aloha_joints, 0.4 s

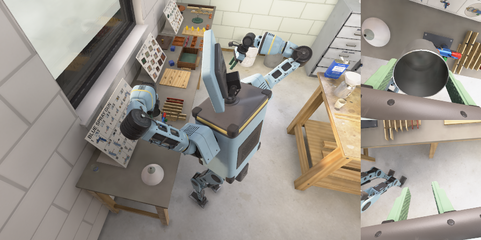R joints 52 129 -25 128 134 -70 154, 268 -416 1222, 26 21 -94, 65 -76 1, 40. L joints -22 141 43 117 126 -69 85, 383 216 1158, 0 -2 -100, 52 -86 2, 86. Torso joints 499. Base. Camera -245 659 2079, 41 -45 -79, -73 -68 1
[-0.382, 2.464, 0.750, 2.049, 2.207, -1.201, 1.481, 0.79, 0.914, 2.250, -0.439, 2.238, 2.332, -1.226, 2.685, 0.37, 0.499, 0.000, 0.000, 0.000]

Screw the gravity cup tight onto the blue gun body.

[-0.485, 2.385, 0.866, 2.109, 2.077, -1.107, 1.594, 0.70, 0.922, 2.254, -0.439, 2.238, 2.336, -1.229, 2.682, 0.37, 0.498, 0.000, 0.000, 0.000]
